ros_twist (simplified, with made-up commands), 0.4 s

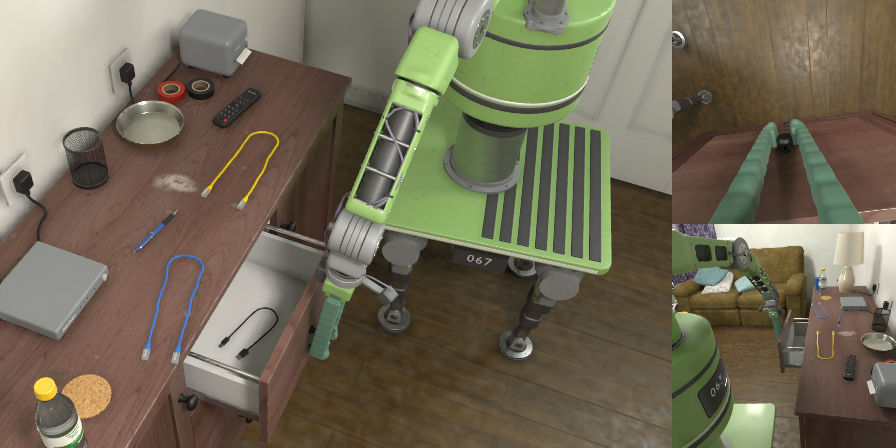R 298 675 64, 12 -1 -99, 13 99 0, 26. Camera 166 1529 1336, 10 -67 -74, -97 -22 7

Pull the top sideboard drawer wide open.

twist: {linear: {x: -0.164, y: 0.024, z: 0.000}, angular: {x: 0.01, y: 0.12, z: 0.02}}
gripper: {position: 0.000}
